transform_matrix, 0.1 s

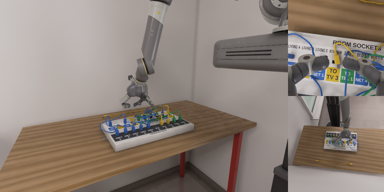R 605 290 133, 54 10 -83, 17 -99 -1, 22, tips 0 -24 158, 30 125 156, 0 21 160, -30 125 157. Base. Camera -247 561 404, 90 -37 -23, -38 -92 -1
matrix: 0.823 0.166 0.543 0.605 0.135 -0.986 0.096 0.290 0.552 -0.005 -0.834 0.133; gripper: 0.022; thumb: 0.000 -0.024 0.158; index: 0.030 0.125 0.156; middle: 0.000 0.021 0.160; ring: -0.030 0.125 0.157
base: 0.000 0.000 0.000

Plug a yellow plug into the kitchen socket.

matrix: 0.879 0.176 0.443 0.606 0.159 -0.984 0.076 0.290 0.449 0.004 -0.893 0.134; thumb: 0.000 -0.023 0.158; index: 0.030 0.126 0.156; middle: 0.000 0.022 0.160; ring: -0.030 0.124 0.157
